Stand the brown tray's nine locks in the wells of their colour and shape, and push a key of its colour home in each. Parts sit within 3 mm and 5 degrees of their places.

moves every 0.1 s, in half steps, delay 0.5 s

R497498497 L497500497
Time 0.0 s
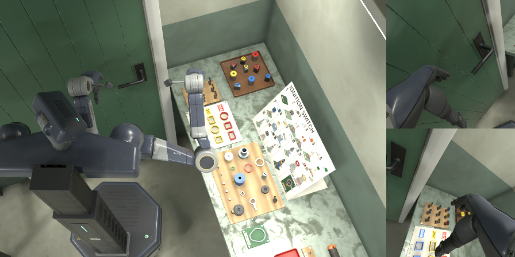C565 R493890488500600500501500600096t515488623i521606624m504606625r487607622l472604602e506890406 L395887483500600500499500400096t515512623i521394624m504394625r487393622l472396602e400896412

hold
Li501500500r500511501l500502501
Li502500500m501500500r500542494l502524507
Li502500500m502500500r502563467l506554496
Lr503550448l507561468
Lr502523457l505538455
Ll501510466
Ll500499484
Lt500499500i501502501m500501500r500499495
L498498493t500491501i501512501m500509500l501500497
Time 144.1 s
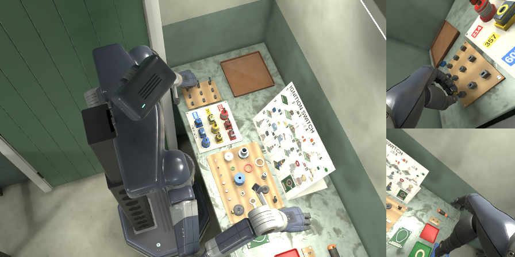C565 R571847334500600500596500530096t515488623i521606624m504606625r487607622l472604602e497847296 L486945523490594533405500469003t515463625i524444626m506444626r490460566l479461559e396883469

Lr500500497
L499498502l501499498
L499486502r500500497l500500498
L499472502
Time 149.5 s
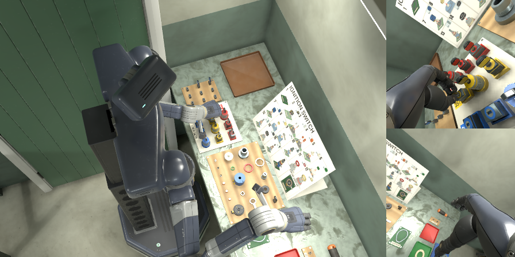C565 R571847334500600500596500530096t515488623i521606624m504606625r487607622l472604602e497847296 L515941481493593535405504469003t514462624i524445625m506444625r490458556l478458551e417898473

L502460504i500498500
L505458512r500500503l501502505
L505468541r500500502l501502503
L501482572499500502500r500500502l501501503
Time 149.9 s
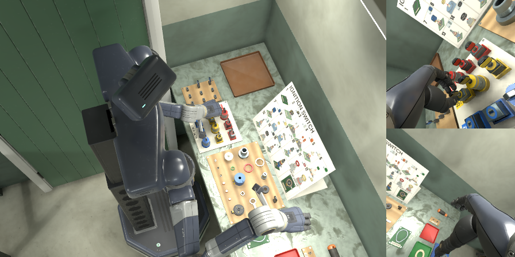C565 R571847334500600500596500530096t515488623i521606624m504606625r487607622l472604602e497847296 L515940481493593535405504469015t514468624i524438625m506438625r490459557l478459552e417898473

L488494597r500500502e490496487
L475502613m500499500r500500502
L464510616499500502500r500500502l500500501
L457516615
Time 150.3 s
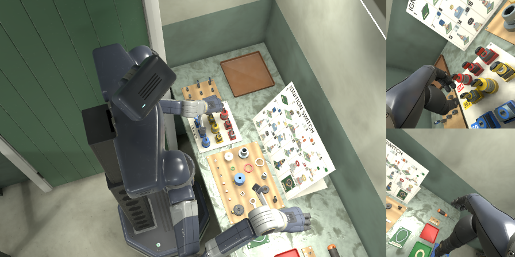C565 R571847334500600500596500530096t515488623i521606624m504606625r487607622l472604602e497847296 L516931483493593535405504470020t515471624i524436625m506436625r490460563l478460557e418899472

L453524604
L450532589500500500500
L455536559
L465540528500500503500
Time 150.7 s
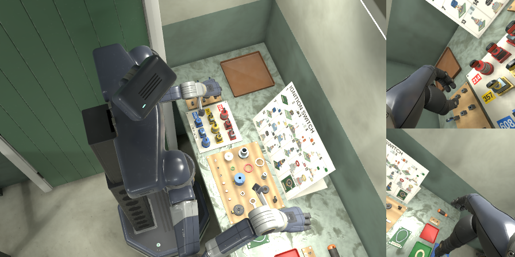C565 R571847334500600500596500530096t515488623i521606624m504606625r487607622l472604602e497847296 L513931505492594534405503469021t515471624i524435625m506435625r490460565l479461559e417898469

L479540509
L494534500
L498520499
L500508500
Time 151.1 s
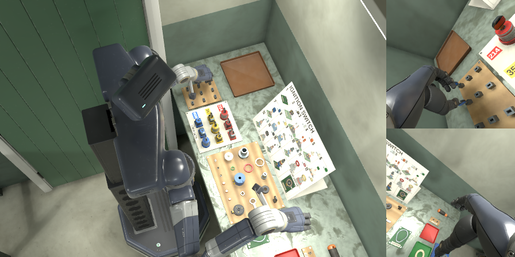C565 R571847334500600500596500530096t515488623i521606624m504606625r487607622l472604602e497847296 L503936526491594533405502469021t515471624i524435625m506435625r490460566l479461560e415898465

hold
hold
L496498499498500499500t500496500i500503500m500504500
Lt500495500i500504500
